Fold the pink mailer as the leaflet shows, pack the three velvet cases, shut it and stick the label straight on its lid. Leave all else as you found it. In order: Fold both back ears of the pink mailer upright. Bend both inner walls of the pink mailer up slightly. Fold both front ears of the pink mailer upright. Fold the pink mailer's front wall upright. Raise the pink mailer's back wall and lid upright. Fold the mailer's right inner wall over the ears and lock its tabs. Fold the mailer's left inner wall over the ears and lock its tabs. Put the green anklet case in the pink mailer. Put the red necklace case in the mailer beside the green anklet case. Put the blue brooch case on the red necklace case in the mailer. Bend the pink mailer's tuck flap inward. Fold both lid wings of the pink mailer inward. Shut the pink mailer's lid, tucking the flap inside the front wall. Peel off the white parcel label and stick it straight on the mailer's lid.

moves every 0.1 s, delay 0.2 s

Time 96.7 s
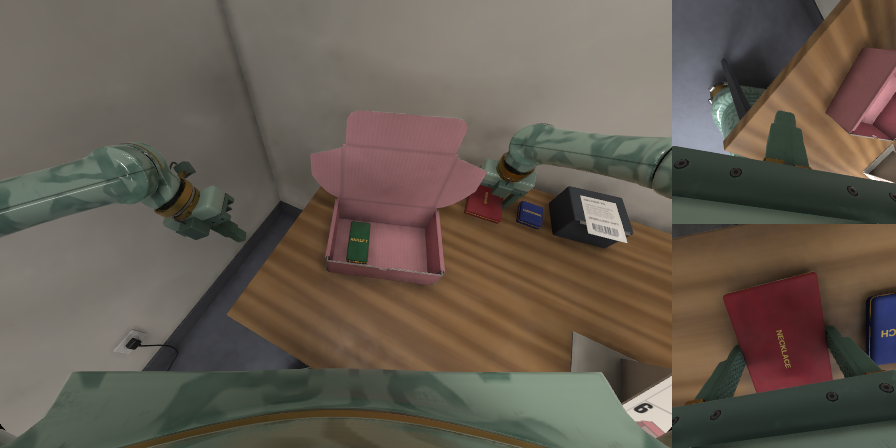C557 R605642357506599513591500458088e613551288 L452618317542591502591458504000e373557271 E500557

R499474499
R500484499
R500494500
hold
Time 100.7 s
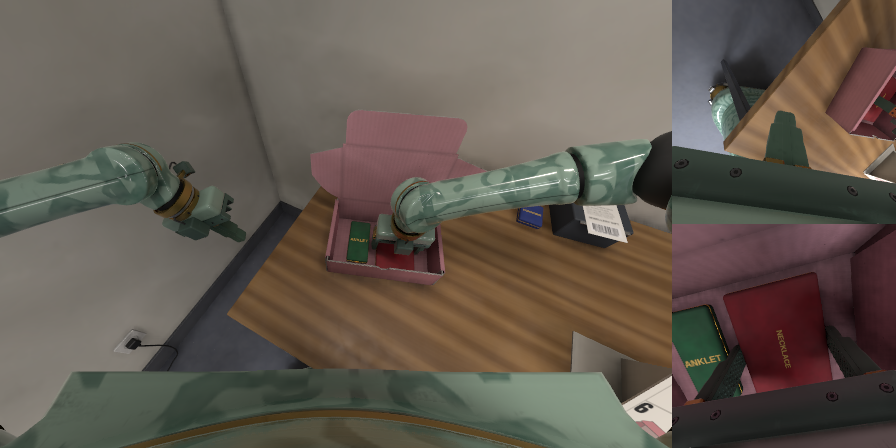C557 R537641320503599514599500484099e599552298 L452618317542591503591458504000e373556271 E500557

R500498500
R500485500
R500472499
R500466496
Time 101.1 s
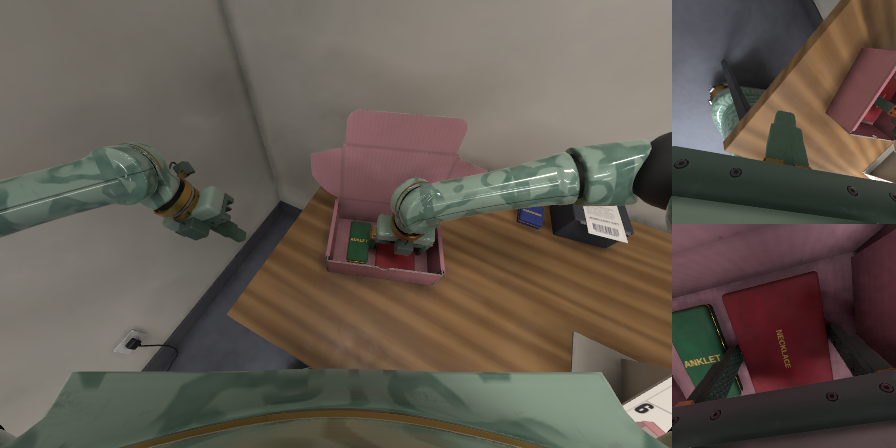C557 R537640320502599514599500484100e599552298 L452618317542591503591458504000e373556271 E500557

R500464492e504473500
R504457488
R512452486500500500495
R529460485
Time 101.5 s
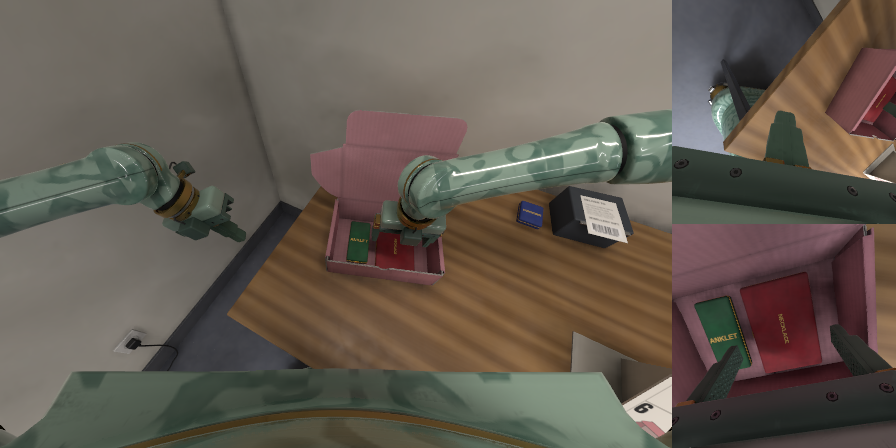C557 R537625318502599514599500484100e601543298 L452618317542591503591458504000e373557271 E500557

R545473487499499500500
R554485489498493499500
R557494491498485498500
R559498495497478498500
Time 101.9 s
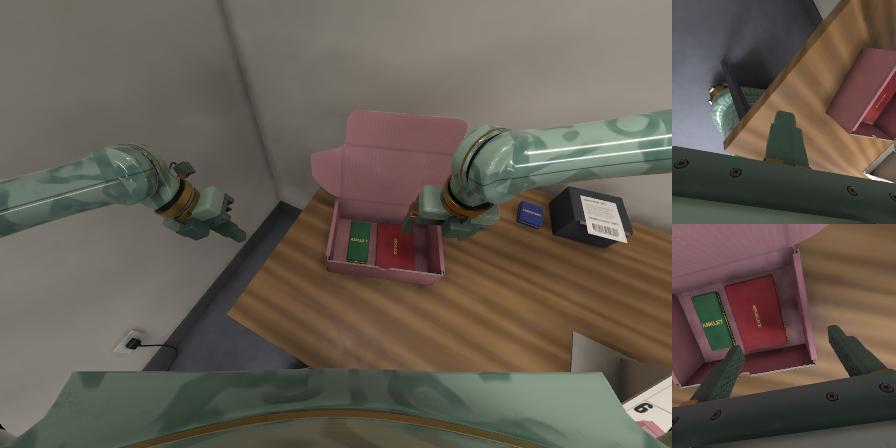C557 R552609312501599514599501487095e615532287 L452618317542591503591458504000e373557271 E500557

R560499499497475498500
R560500504497473497500
R559502509496473497500
R558505515496473497500
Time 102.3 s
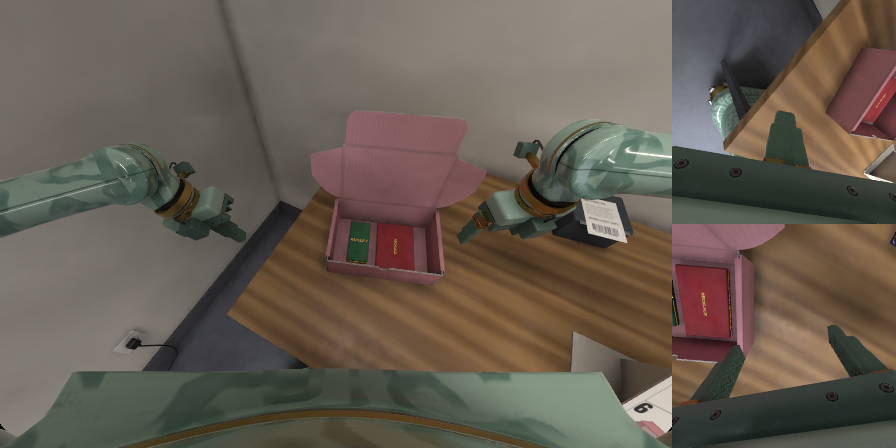C557 R577608310499599511598499520095e632535263 L452618317542591503591458504000e373556271 E500557

R555508520497473497500
R551512526497473497500
R547515533497473498500
R543519538497473498500e489501529
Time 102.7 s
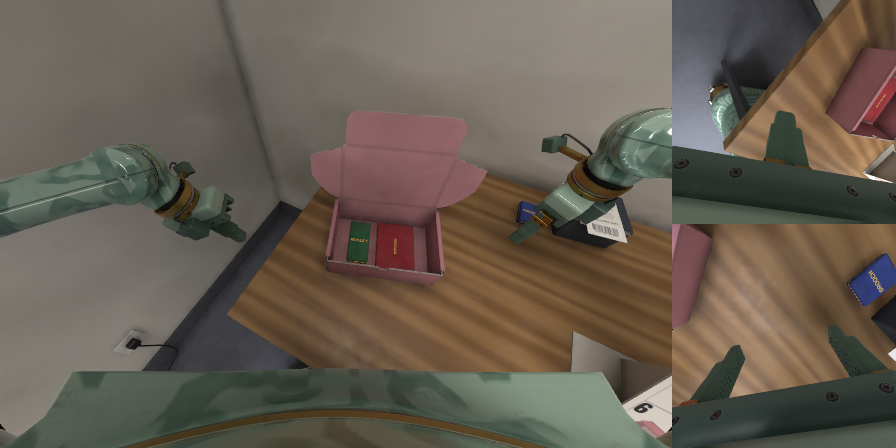C557 R602611317498600505581498559095e636538252 L452618317542591503591458504000e373556271 E500557

R539520539498474497500
R535519538499481497500
R530518534500490498500
R523514526
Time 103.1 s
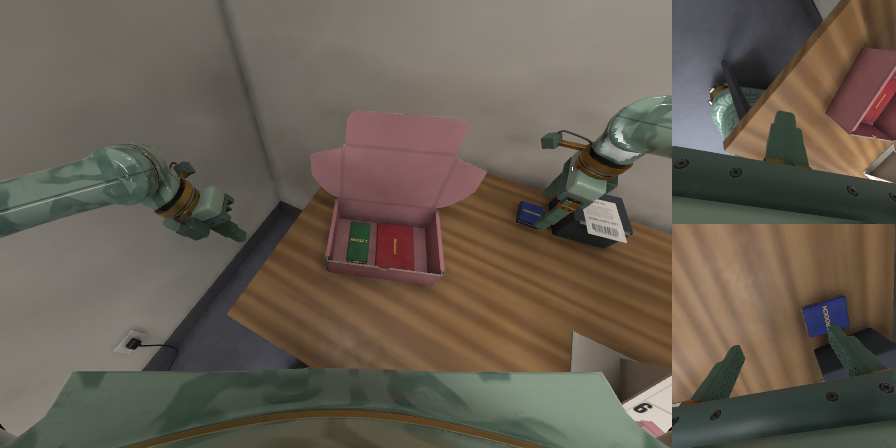C557 R620619333499600500552501585095e632539264 L452618317542591503591458504000e373557271 E500557

R517509518
R509505509501500499500
R503502503
hold
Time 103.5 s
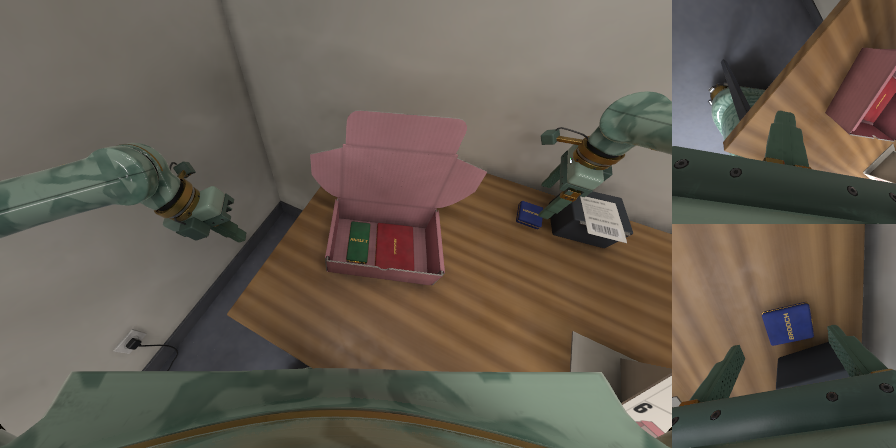C557 R629625344500600500547501588095e625544276 L452618317542591503591458504000e373557271 E500557

hold
R500506500
R500513500
R499520500
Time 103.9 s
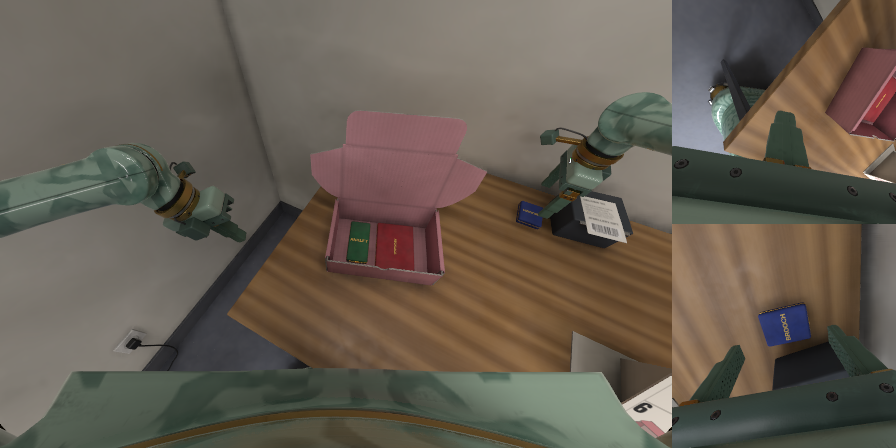C557 R629625344500600500547500588095e625544276 L452618317542591503591458504000e373557271 E500557

R498524501
R499526500
R500524500
R500518500
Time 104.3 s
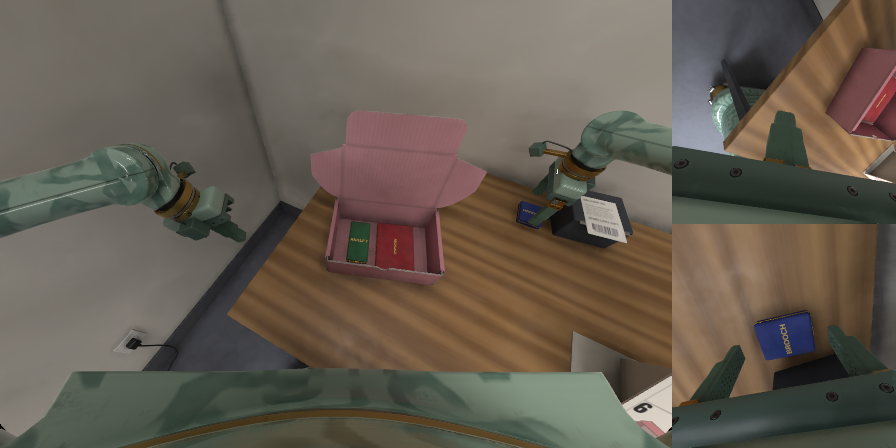C557 R629635344500600500547500588095e622549278 L452618317542591503591458504000e373557271 E500557

R500512500
R500506499
hold
hold
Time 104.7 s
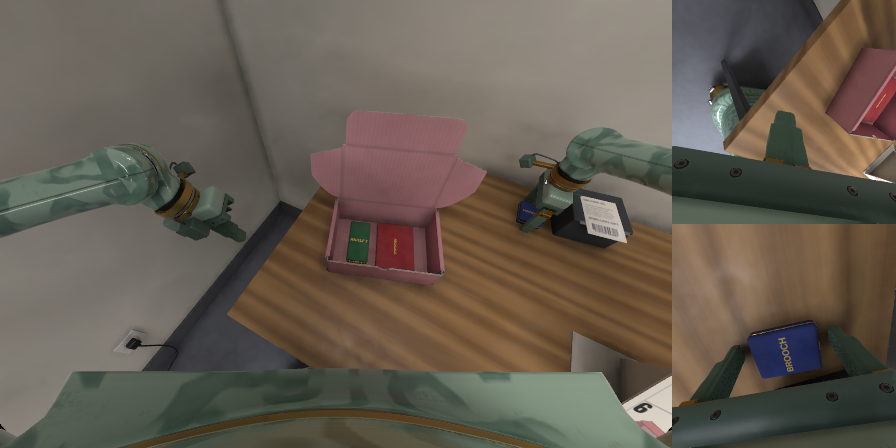C557 R629642344500600500547500588095e620554280 L452618317542591503591458504000e373557271 E500557

R500499500500500500460
hold
hold
hold
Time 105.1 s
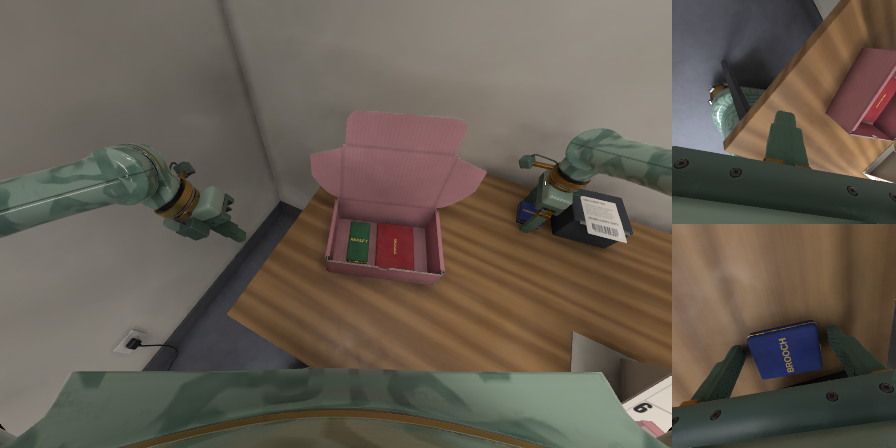C557 R629642344500600500547500588079e620554280 L452618317542591503591458504000e373557271 E500557

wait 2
R500497500
R500487499e505489498
R500477499
R500472499
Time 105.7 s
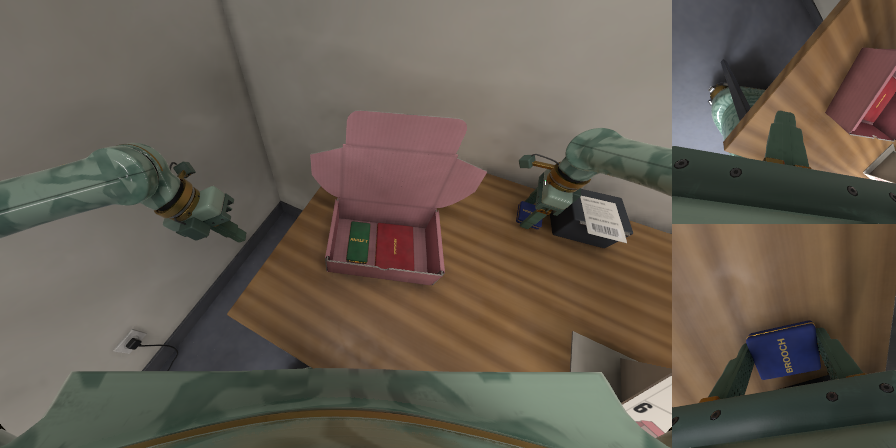C557 R629642344500600500547500588068e620554280 L452618317542591503591458504000e373557271 E500557

R500473499
R500483500
hold
hold
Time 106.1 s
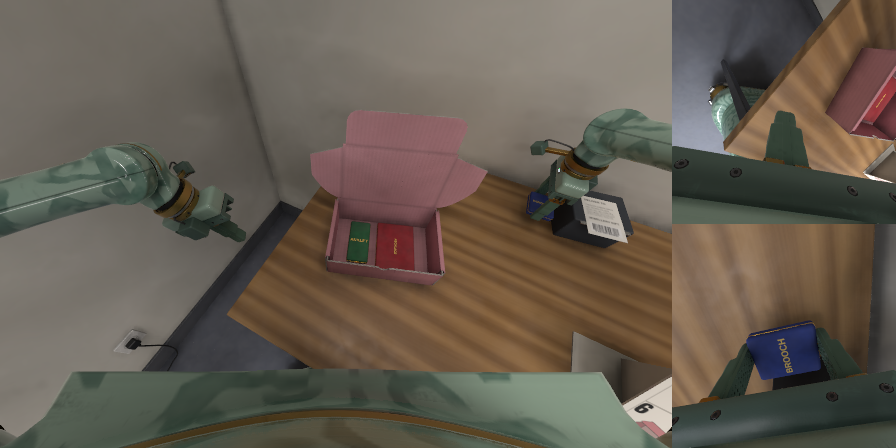C557 R629631344500600500547499588068e623547277 L452618317542591503591458504000e373556271 E500557

R500500499
hold
R500497499
R500487500500499500500
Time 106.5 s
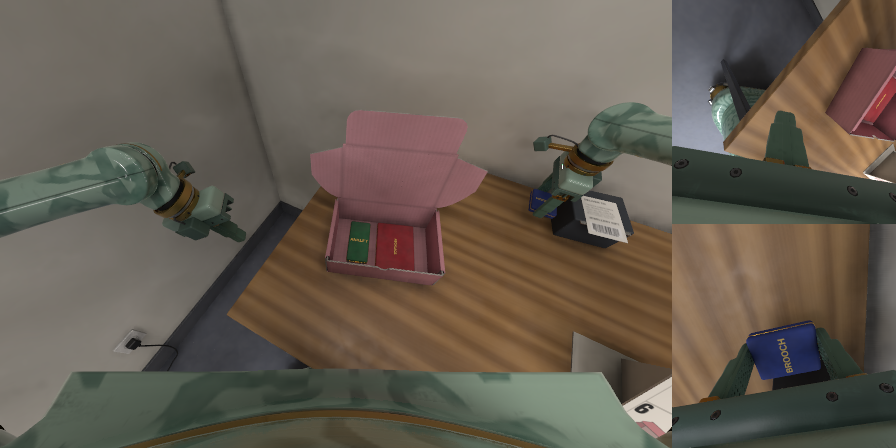C557 R629630344500600500547500588068e623546277 L452618317542591503591458504000e373556271 E500557

R499474498500498500500
R492466491500496500500
R485465482500495500500
R477474472500495501500
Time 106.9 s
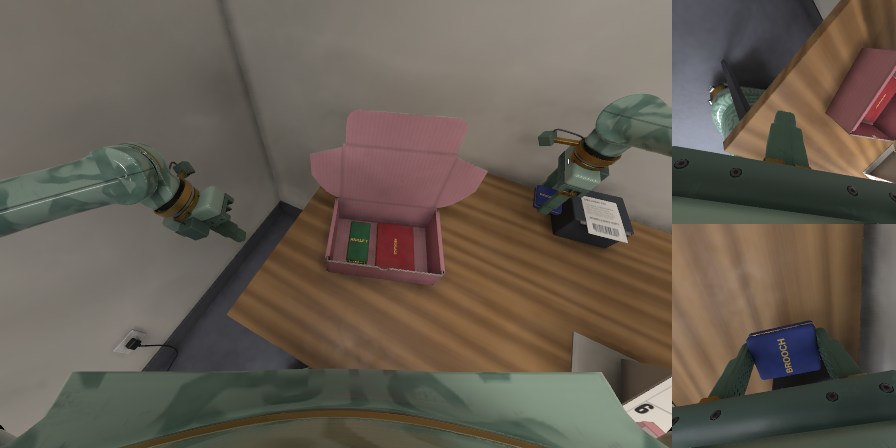C557 R629624344500600500546500589068e625544275 L452618317542591503591458504000e373556271 E500557

R471486464499495501500e515489472
R469493461499495501500
R467494461499495501500
R464495464499495501500
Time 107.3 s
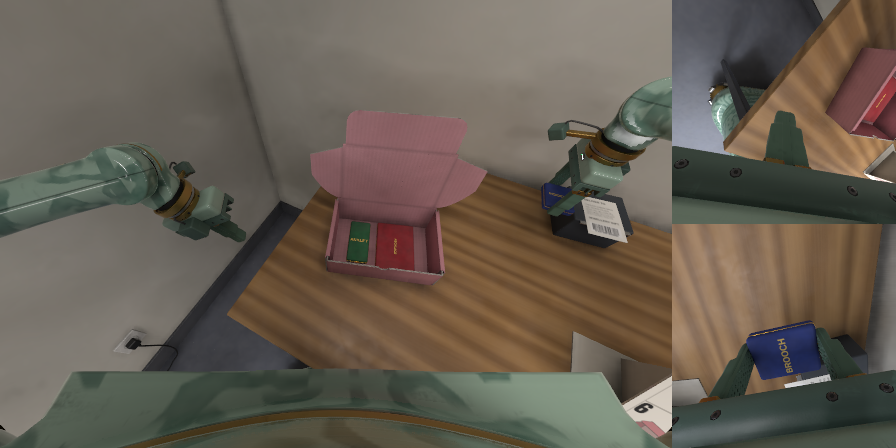C557 R619613333501600501539499592068e632538264 L452618317542591503591458504000e373556271 E500557

R460496468499495500500
R456497475499495500500
R453498481499495501500
R451498484499495501500
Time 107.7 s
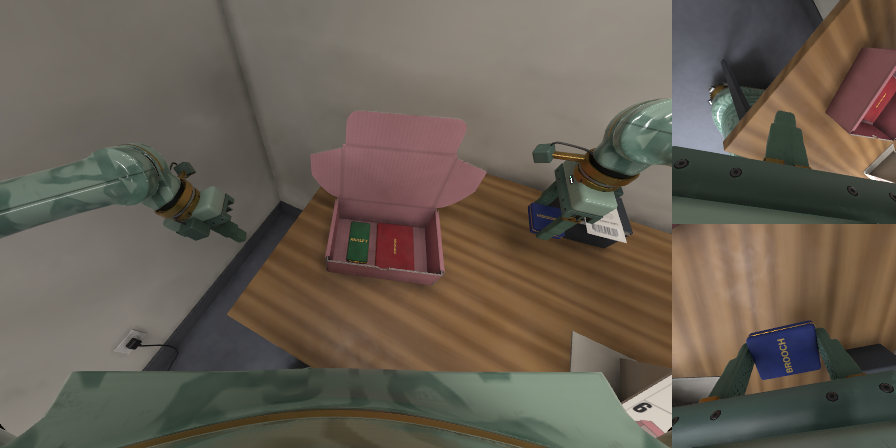C557 R603611318501600501532499595068e635537255 L452618317542591503591458504000e373557271 E500557

R451499486499495501500
R450500490499494501500e486493531
R450501495500494500500
R450502502500495500500
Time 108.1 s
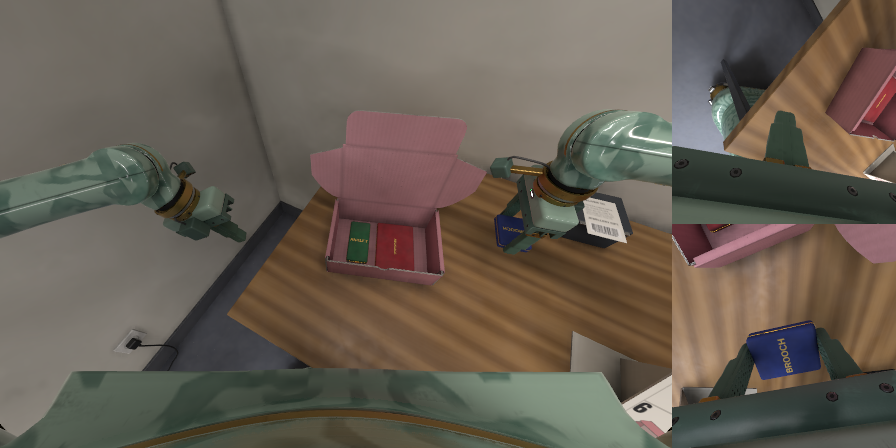C557 R583610311501600501525499597068e633537262 L452618317542591503591458504000e373557271 E500557

R450504507500495501500
R450505509500497501500
R451505510
R453509511
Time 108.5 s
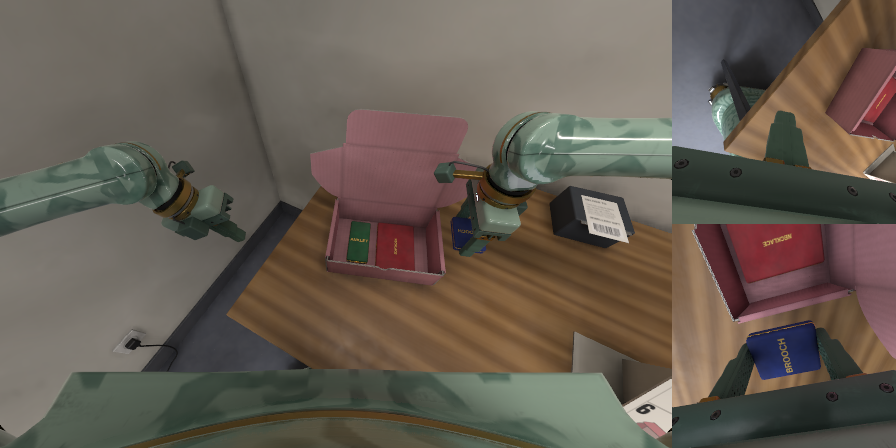C557 R561610311501600500517500599068e622534279 L452618317542591503591458504000e373556271 E500557

R457517512
R472530512
R487540511
R496540506
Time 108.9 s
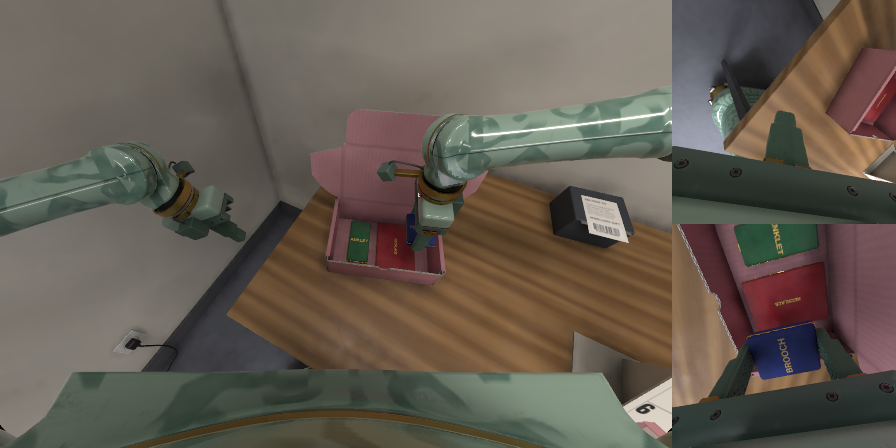C557 R540615316501600500516500599068e605536296 L452618317542591503591458504000e373556271 E500557

R500534502
R501525500
R501517500
R501510500
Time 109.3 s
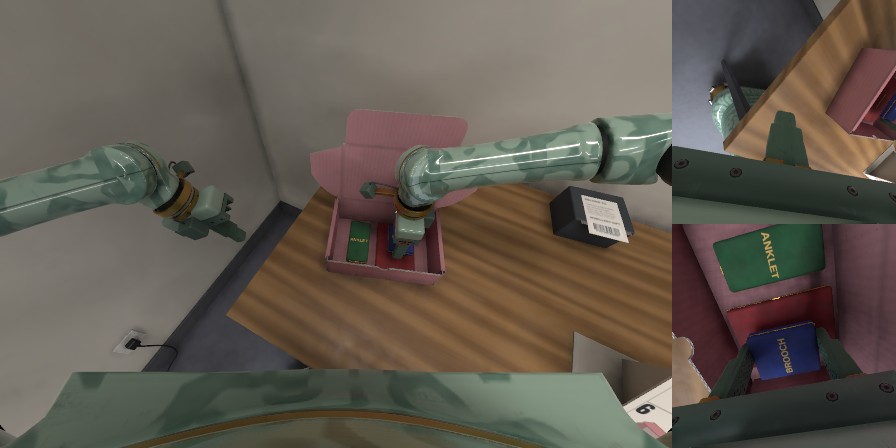C557 R537632319500600500516500599068e599547298 L452618317542591503591458504000e373556271 E500557

R501506500
hold
R500502500500500500514
R500502500500500500512
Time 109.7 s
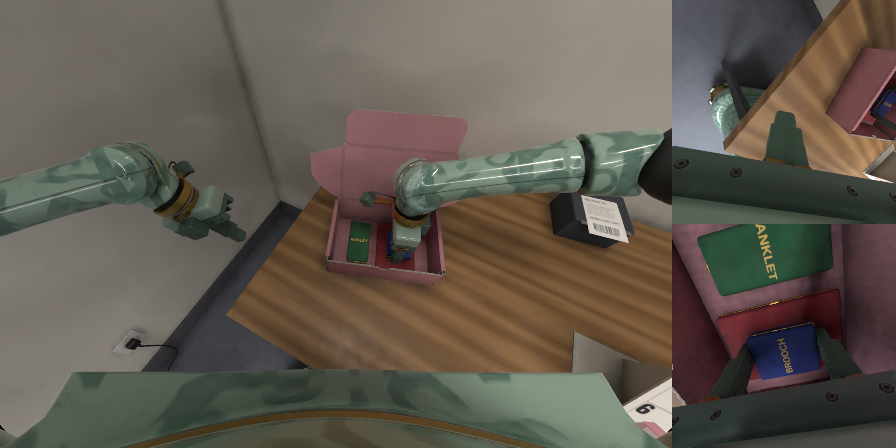C557 R537637320500600500516500599068e599550298 L452618317542591503591458504000e373556271 E500557

hold
hold
hold
hold
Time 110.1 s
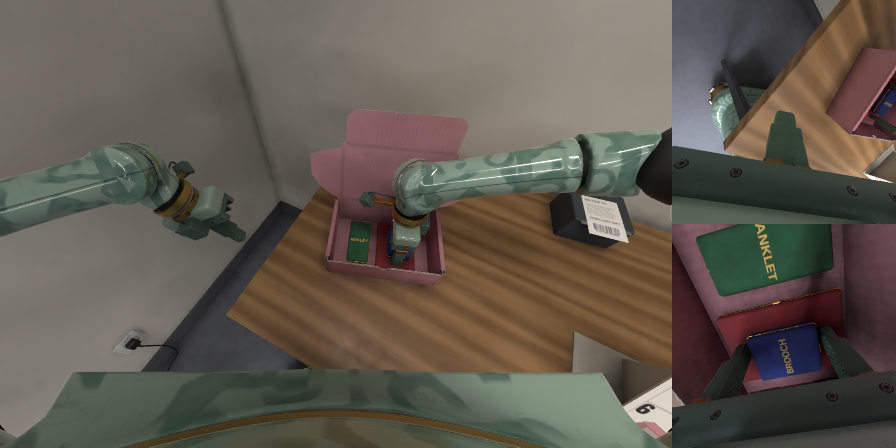C557 R537637320500600500516500599080e599550298 L452618317542591503591458504000e373556271 E500557

R500498500e501499498 L500497500e501498499
R500491500e501495495 L500490500e501494497
R501482499501500500500e501488493 L500482499e502488496
R501476499e502483493 L499477499e502483496
R500473500e502482493 L500473500e501481496
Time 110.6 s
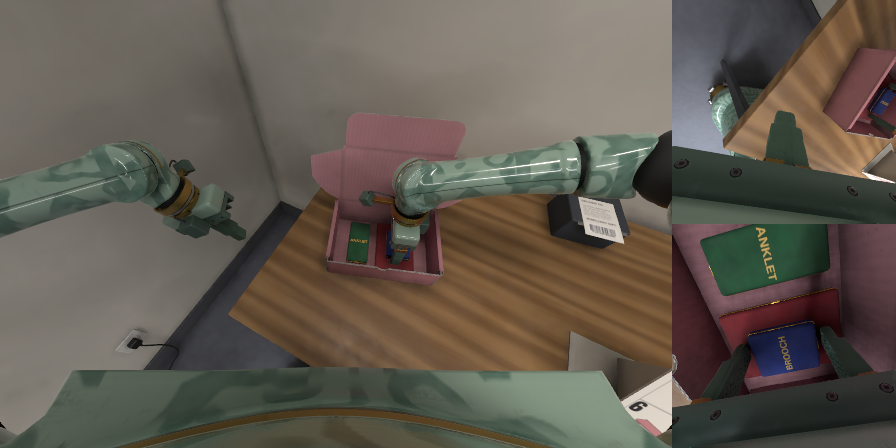C557 R537637321500600500516500599080e599553298 L452618318542591503591458504000e374558271 E500557

R500477500e501483494 L500476500e502482497
R500479500e500484494 L500479500e502483497
R500481499e500485494 L500481499e502483497
R500483499e499486494 L500483499e502484497
